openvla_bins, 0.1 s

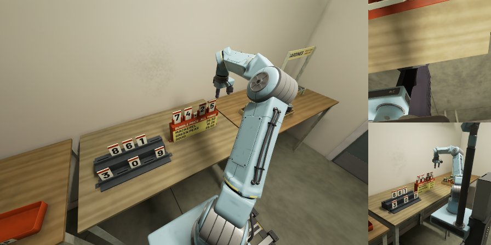R 186 -148 779, -1 74 67, 88 -31 36, 72. Base. Camera 1519, 0 -75 -66

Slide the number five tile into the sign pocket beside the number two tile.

done
